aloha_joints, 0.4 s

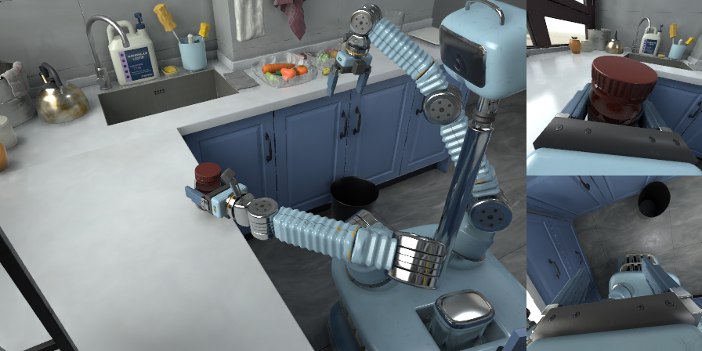R joints -57 42 -8 30 -10 112 -140, 414 120 162, 15 14 -98, 11 -99 -12, 94. L joints 14 -57 -41 127 -138 -14 -97, 175 608 75, 84 54 -9, 53 -84 -10, 73. Torso joints 247. Camera -644 609 695, 79 -16 -60, -23 -97 -5
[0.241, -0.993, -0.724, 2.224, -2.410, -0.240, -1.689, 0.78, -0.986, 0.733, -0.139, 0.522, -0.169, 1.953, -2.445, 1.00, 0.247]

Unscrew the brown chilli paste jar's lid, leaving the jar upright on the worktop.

[0.163, -0.939, -0.805, 2.114, -2.366, 0.045, -1.699, 0.68, -0.986, 0.732, -0.139, 0.525, -0.169, 1.952, -2.445, 1.00, 0.247]
